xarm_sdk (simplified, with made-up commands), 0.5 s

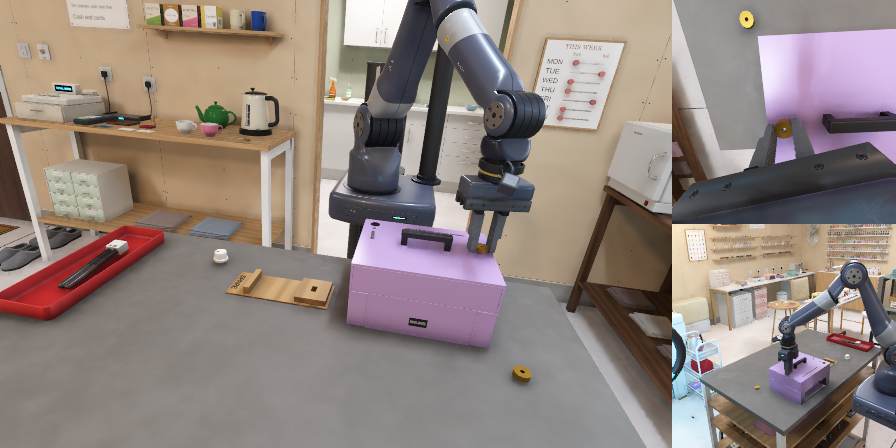R 447 236 1009, -1 -1 -100, 25 -97 0, 24. Base. Camera 1094 84 1290, -91 -16 -39, -20 98 6
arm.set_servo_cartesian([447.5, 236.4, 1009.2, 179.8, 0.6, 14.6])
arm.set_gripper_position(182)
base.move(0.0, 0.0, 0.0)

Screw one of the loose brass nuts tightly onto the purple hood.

arm.set_servo_cartesian([448.2, 236.2, 1009.5, 179.7, 0.3, -9.9])
arm.set_gripper_position(70)
base.move(0.1, 0.0, 0.0)
